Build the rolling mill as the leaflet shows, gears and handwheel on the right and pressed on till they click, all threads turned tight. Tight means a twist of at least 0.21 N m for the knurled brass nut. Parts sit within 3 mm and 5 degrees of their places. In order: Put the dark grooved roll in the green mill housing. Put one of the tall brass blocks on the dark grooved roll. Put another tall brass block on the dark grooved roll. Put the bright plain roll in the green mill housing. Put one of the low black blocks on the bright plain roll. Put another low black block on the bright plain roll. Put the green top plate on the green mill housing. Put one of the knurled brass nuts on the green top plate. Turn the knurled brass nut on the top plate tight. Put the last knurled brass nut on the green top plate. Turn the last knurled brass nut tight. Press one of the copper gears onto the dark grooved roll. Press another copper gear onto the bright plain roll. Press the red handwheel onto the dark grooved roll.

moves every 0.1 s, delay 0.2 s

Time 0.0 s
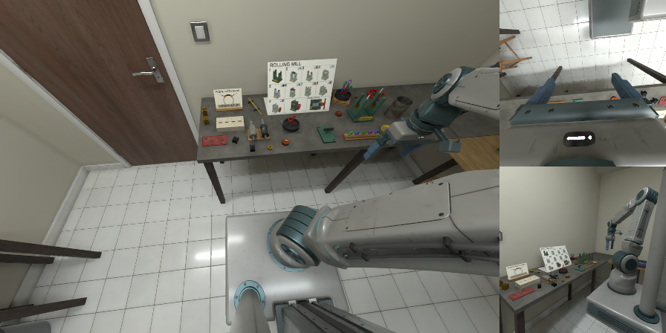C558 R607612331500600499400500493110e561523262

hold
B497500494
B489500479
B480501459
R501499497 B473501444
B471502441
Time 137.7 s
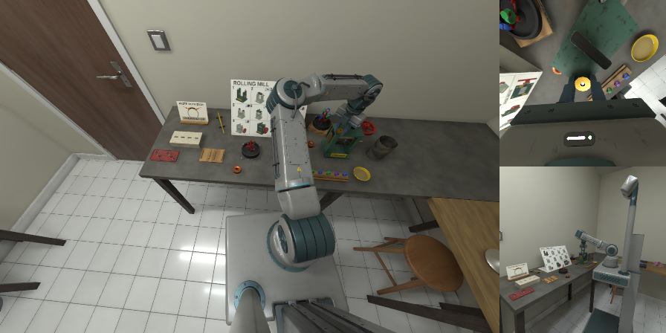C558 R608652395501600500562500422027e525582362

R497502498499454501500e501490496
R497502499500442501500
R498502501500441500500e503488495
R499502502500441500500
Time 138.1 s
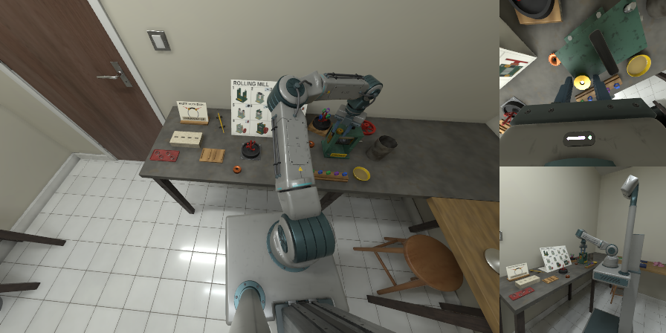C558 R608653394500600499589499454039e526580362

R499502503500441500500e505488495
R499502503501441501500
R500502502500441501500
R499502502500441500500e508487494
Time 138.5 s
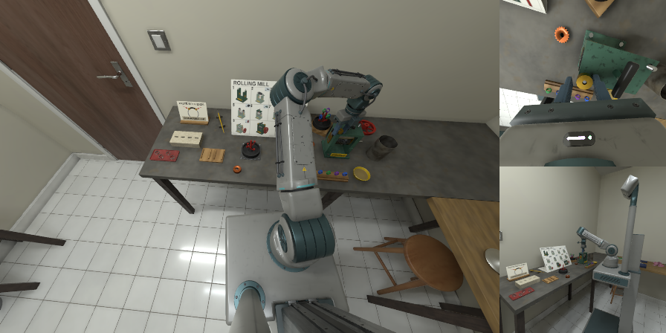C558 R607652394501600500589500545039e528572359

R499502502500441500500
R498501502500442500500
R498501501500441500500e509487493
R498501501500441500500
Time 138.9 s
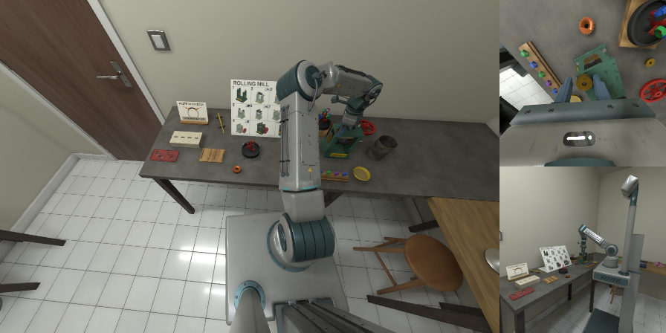C558 R607653394500600500525500597039e532566356

R499501501499441500500
R499501500499442500500
R499501499500442500500e511488491
R499501501500441499500
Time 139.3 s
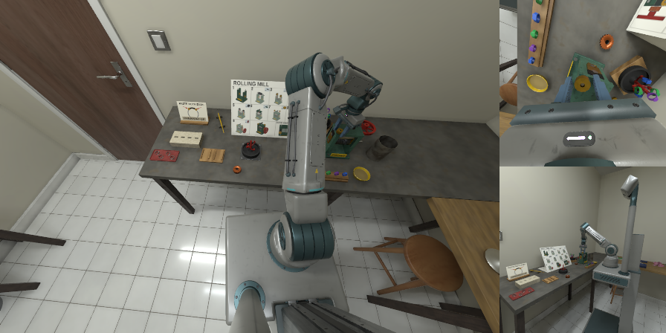C558 R607653395500600500453500588039e535562353

R501501501500441499500
R502501501500441500500
R502500501500441500500e514490491
R501500501500442500500
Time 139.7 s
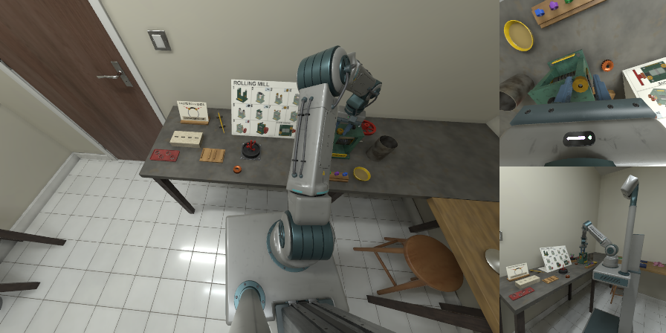C558 R607653394500600500403500524039e541556349

R501500501500442500500
R500500500500442499500
R500500501500441499500e513493490
R499500500500441500500
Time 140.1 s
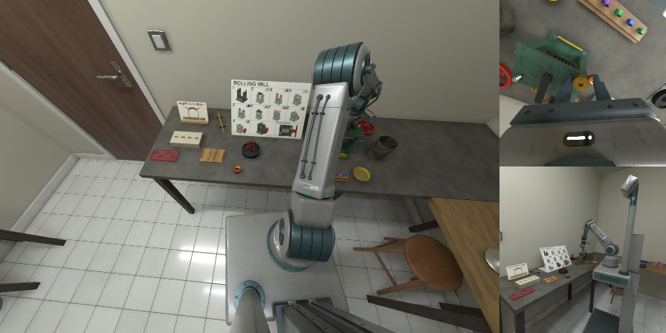C558 R607653394500600500418500443039e547552345

R500500500500449500482
R501500500500489500500
R500500500500532500500e490504507
R499500500500554500500
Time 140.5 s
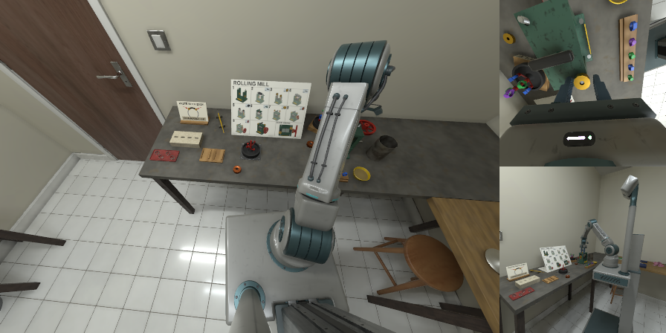C558 R607653394500600500473500404039e553549340

R499501500500559500500
R501500499500559501500e484509512
R499501497500559501500
R498501496500559501500
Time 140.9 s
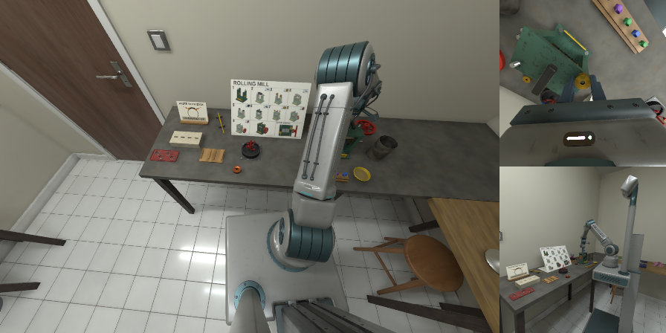C558 R607653395500600500417500444028e548551343

R498501496500559501492
R497502496499559501500e484513511
R497502496499559501500e484515512
R496502496499559501500e485514511
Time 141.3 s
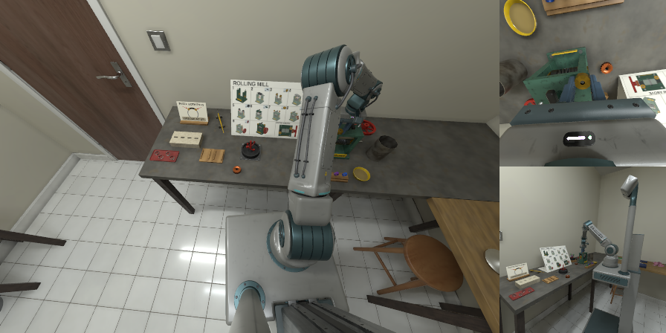C558 R608653395501600501407501536027e540557349

R496502496499559502500e486515511
R495502496500559502500
R495502497500559502500
R495502497500559502500
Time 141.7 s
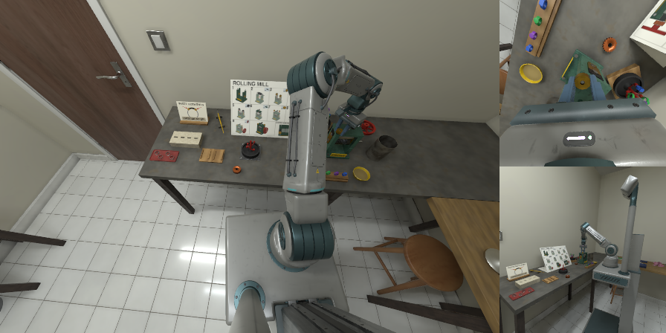C558 R608653395501600500465500594027e535562353

R494502498500559502500e488517510
R494503499500559501500
R494503499500559501500
R495503500500559501493
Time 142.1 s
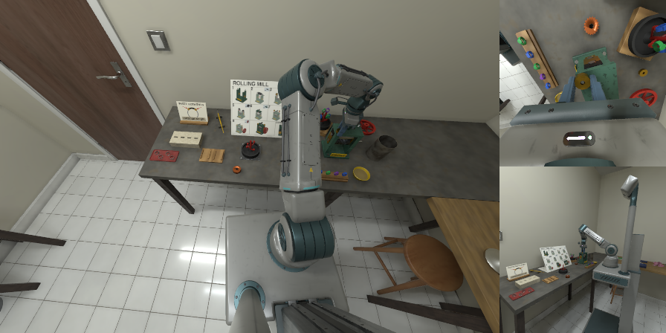C558 R608653394501600500538500592027e531567356

R495503500500555501500e492515507
R496503500500536501492e494512505
Re497506503
hold
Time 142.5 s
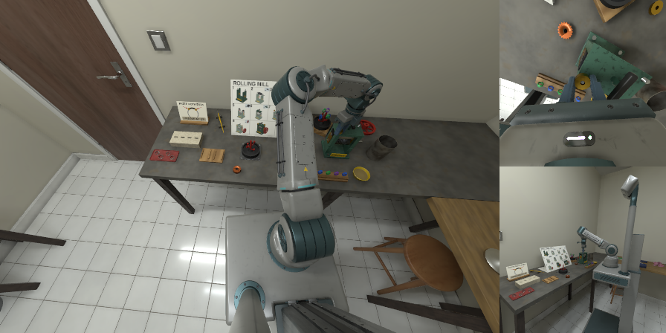C558 R608652394501600500594499535027e528574359

hold
hold
hold
R496503501500516501500
R496503501500530501500
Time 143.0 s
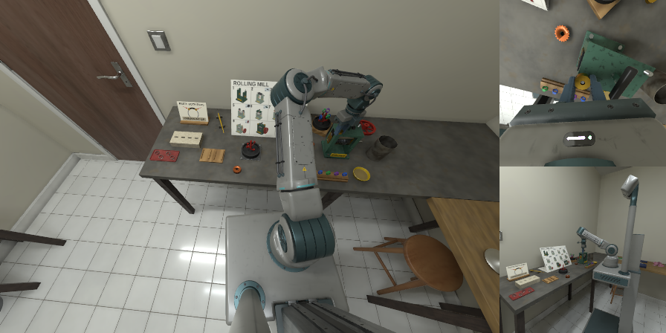C558 R608653394501600500595499532027e527574360

R496503501500523501500
R496503501501509501500
hold
hold
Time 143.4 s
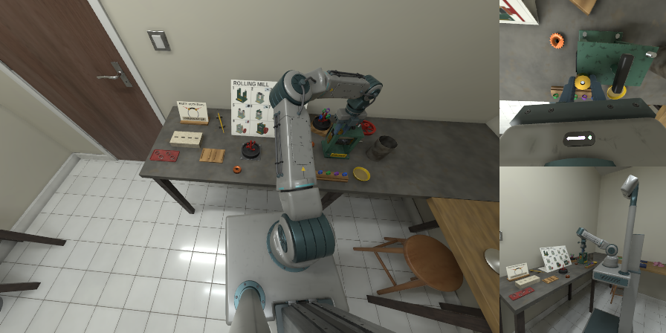C558 R608653394501600500600499503027e527576360

R497503501500516501500e498508503
R497503501500529501500
R497503501500523501500
R497503501500509501500
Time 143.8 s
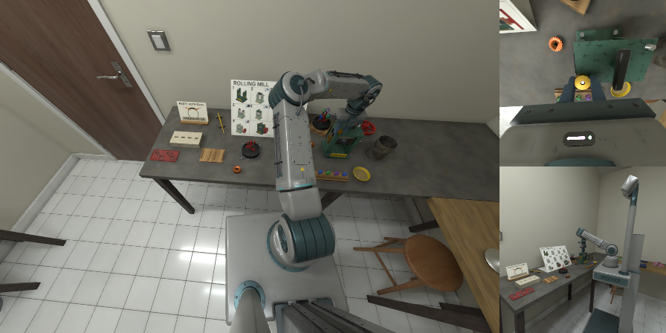C558 R608653394501600500598499482027e526578361

hold
hold
R497503501500515501500
R497503500500528501500
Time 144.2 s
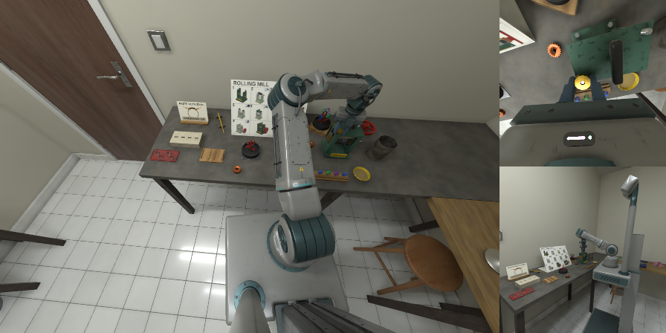C558 R608653394501600500597499474027e526578361

R498503501500523501500
hold
R498503500500503500500
hold
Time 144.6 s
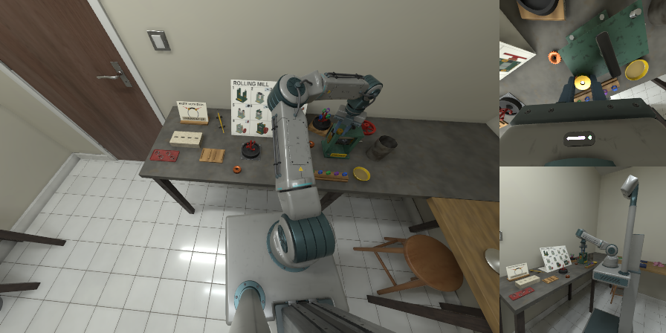C558 R608653394500600500587500450028e526579362

hold
R498503500500501501514
hold
hold
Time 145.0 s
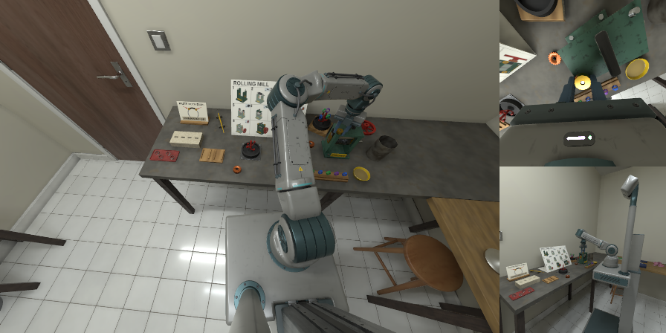C558 R608653394501600500586499449028e525579362

hold
R501502499
R501499499e500503501
R500494499500499500500
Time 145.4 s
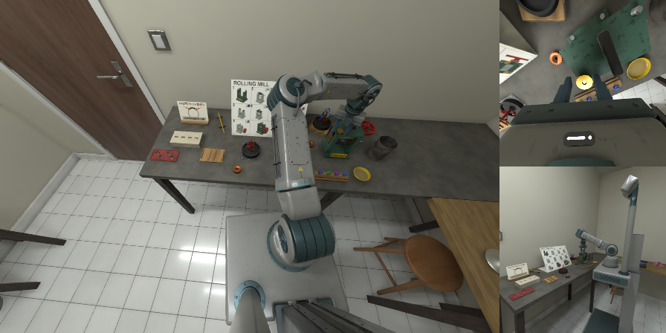C558 R607653394500600500586500448042e525579362

R495483501501497501500
R488472502502494502500
R479463504504489503500
R471458506506485504500e484470483
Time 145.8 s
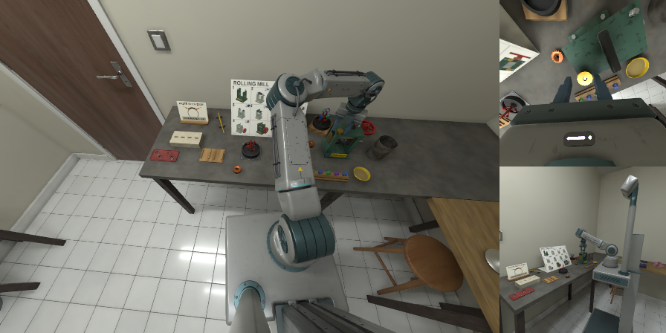C558 R605646395499600502588502452042e524576360

R463460508508482504500
R455468509509481504500
R447480510509480504500
R442490511509479504500e470480477
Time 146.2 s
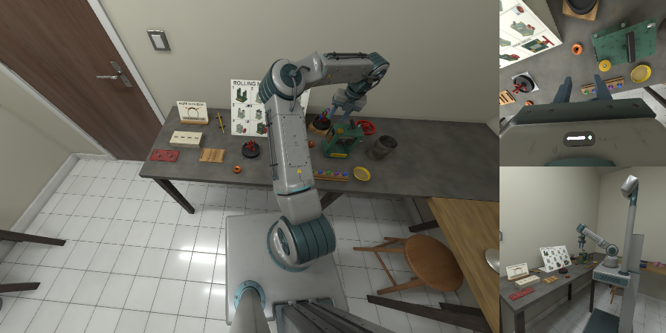C558 R590630398492599511596510475042e516563351

R438498513510479504500e468485478
R435502514511480503500e468486476
R434504513512480502500e470486474
R435504512512480502500e472488474
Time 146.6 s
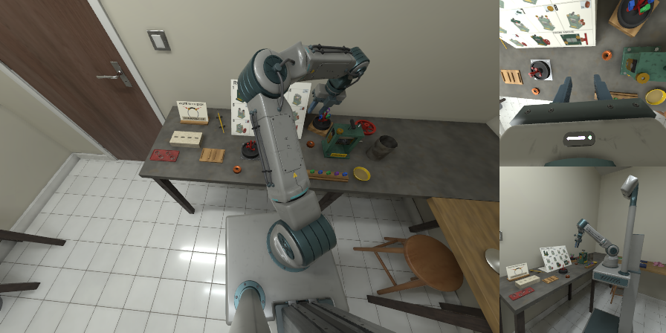C558 R565628403483596522598516507042e503555341

R435504513512481501500e475489475
R435504513513481500500e476491476
R435504512514481500500e478493477
R436503512514482500500e480495478
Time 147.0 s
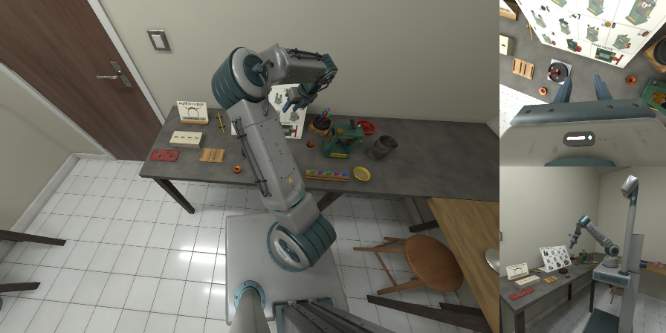C558 R537630409474591533592513537042e491551331

R444502511512484499500e484497482
R453502509510487499500e487499486
R467501507508491500500e491500491
R479501504505494500500
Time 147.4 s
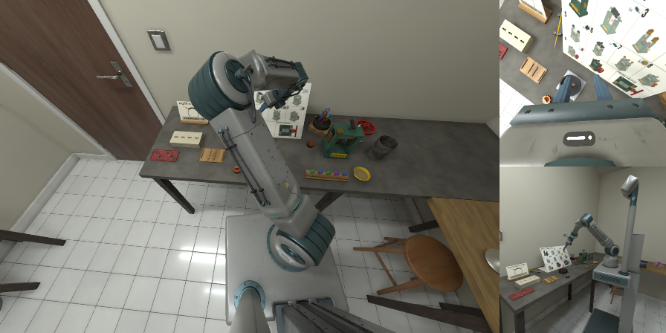C558 R514631414467585541581503559042e484549323

R491500502
hold
hold
hold
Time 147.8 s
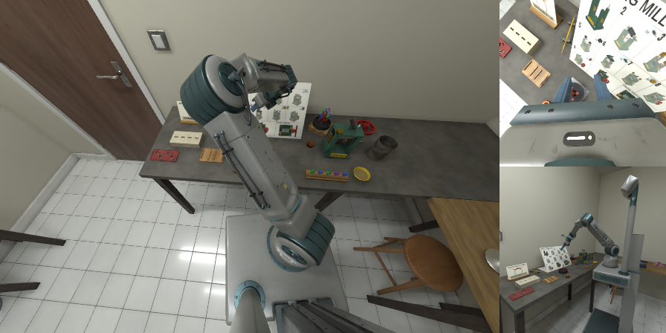C558 R508631415465583543577500563042e483549321

hold
B499500499
B493500492
R500500500 B480500478
R501499499 B466501461
B453502447
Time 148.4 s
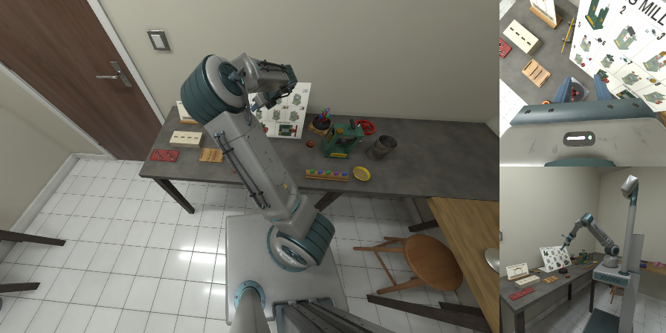C558 R508631415465583543577500563042e483549321

R503499499 B444503438
B438504433
B436504431
B438504433
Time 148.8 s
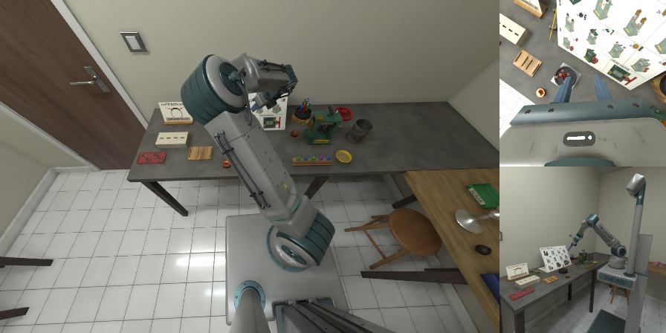C558 R508631415465583543577500563042e483549321

B444503440
B453503449
B465502462
R499501501 B479501477
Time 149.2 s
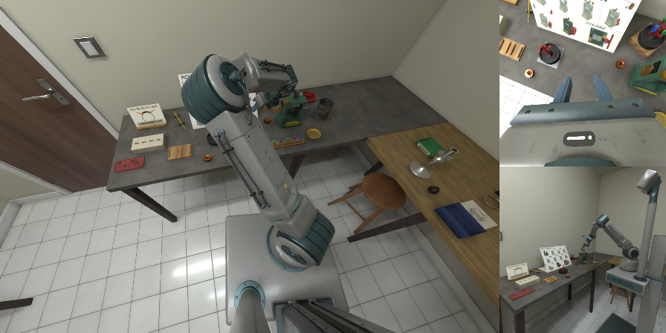C558 R509631415464583543577500563042e483549322

R498501501 B493501492
R497501501 B505501491
B514500478
B522500458
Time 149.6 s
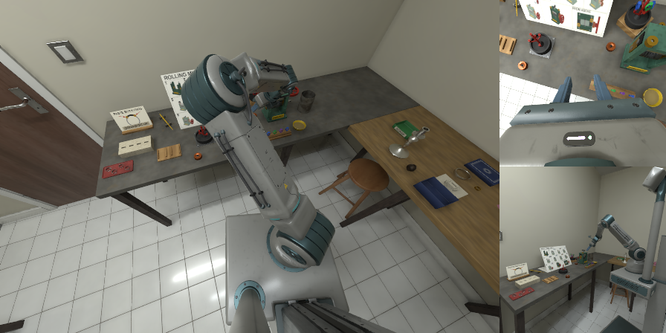C558 R508631415464583543577500563042e483549323

R503501502 B529499442
B534498432
R502500501 B538498425
B541497422
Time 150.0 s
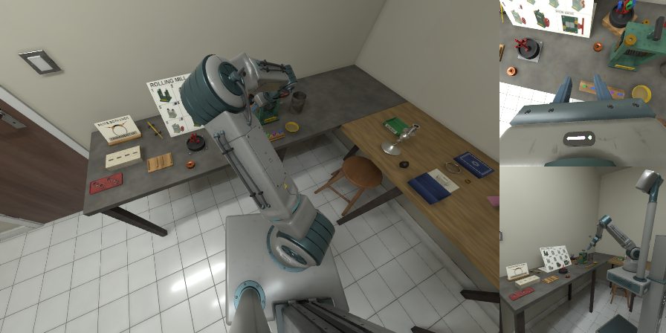C558 R508631415465583543578500563042e485549325

B542497421
B540497422
B537497429
B533497438
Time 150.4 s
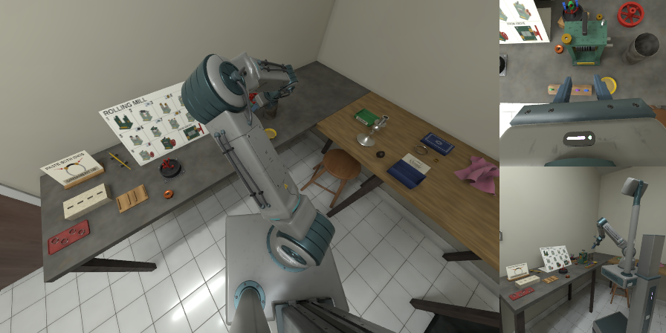C558 R509631415465583543577500563042e483549322

B527498450
B519499466
R499499498 B511499482
R498499498 B506499498
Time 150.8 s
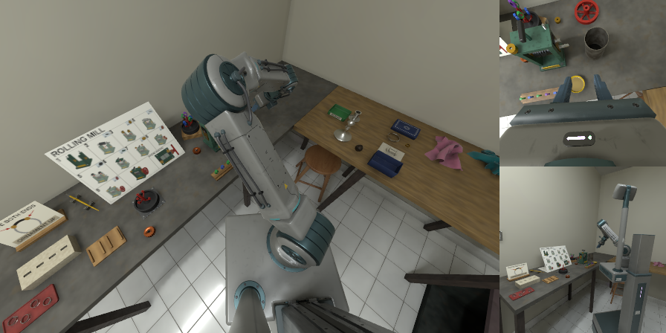C558 R509632415464583543577500563042e484549322

R498500499 B509499514
B520500532
R498501501 B532501549
B541502563
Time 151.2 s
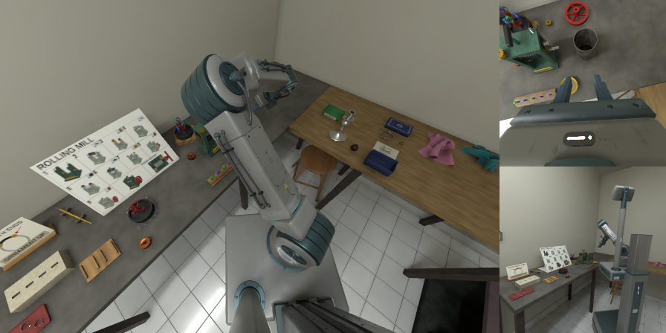C558 R508631415464583543577500563042e482549323

B547502570
B549503573
R500500501 B549503573
R499500500 B545503568
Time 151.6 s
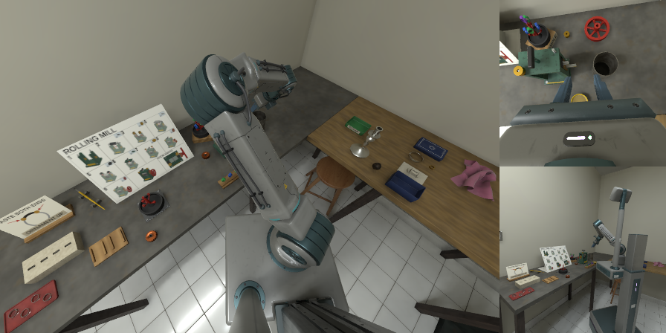C558 R508631415464583543577500563042e483549322

B538502557
B529501543
R502499499 B518501527
R502499499
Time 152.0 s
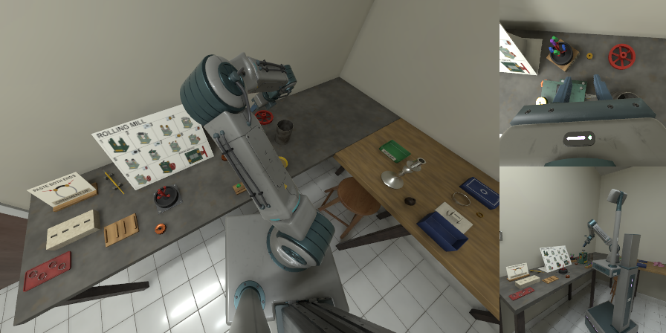C558 R507632415465583543577500563042e483549321

R502499499
hold
hold
hold
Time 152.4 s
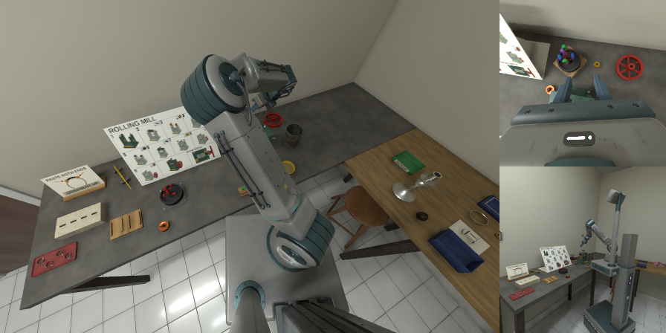C558 R508631415465583543577500563042e483549322

hold
hold
hold
R500505503499498498504
